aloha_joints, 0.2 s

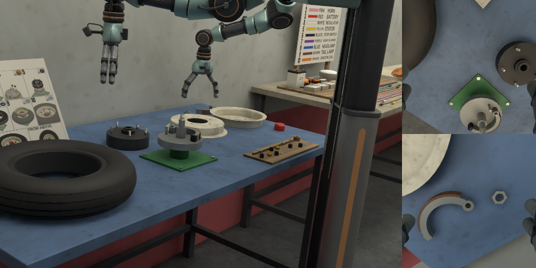R joints -7 47 70 50 -69 -31, 346 -576 85, 0 -1 -100, 96 28 0, 122, tips 0 -70 146, 12 69 147, -12 69 147. L joints 49 -15 45 -10 -96 101, 638 91 256, 0 0 -100, 0 -100 0, 126, tips 0 75 145, 12 -74 147, -12 -74 147. Torso joints 880. Base. Camera 451 1616 528, -5 -96 -27, -100 3 9
[0.862, -0.260, 0.792, -0.169, -1.670, 1.755, 1.00, 0.000, 0.075, 0.145, 0.012, -0.074, 0.147, -0.012, -0.074, 0.147, -0.127, 0.823, 1.223, 0.879, -1.212, -0.549, 0.97, 0.000, -0.070, 0.146, 0.012, 0.069, 0.147, -0.012, 0.069, 0.147, 0.880, 0.000, 0.000, 0.000]

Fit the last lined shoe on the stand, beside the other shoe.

[0.864, -0.260, 0.789, -0.169, -1.668, 1.755, 1.00, 0.000, 0.075, 0.145, 0.012, -0.074, 0.147, -0.012, -0.074, 0.147, -0.128, 0.837, 1.106, 0.934, -1.142, -1.032, 0.97, 0.000, -0.070, 0.146, 0.012, 0.069, 0.147, -0.012, 0.069, 0.147, 0.880, 0.000, 0.000, 0.000]
